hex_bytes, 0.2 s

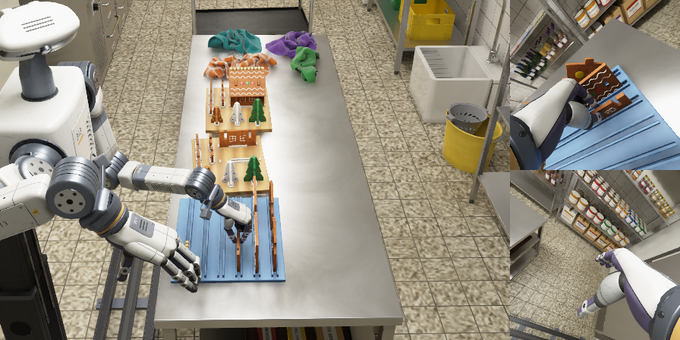R -154 760 746, 0 100 0, 100 0 1, 96, tips 15 -12 123, 21 106 124, 4 106 125, -13 107 122, -28 104 102. L -38 1261 1385, 0 100 0, -100 0 -2, 0, tips 15 -37 124, 16 -55 126, 7 -43 72, -10 -40 64, -21 -39 58. Base. Camera 2189, 0 59 81, 100 -1 0

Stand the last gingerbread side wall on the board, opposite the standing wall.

8008008008008008000008008008008008008008008008008008008008008008007FD7FF7C7800800800FF48007F17FB80080D8018007FF7E98018007E9800800800800800800
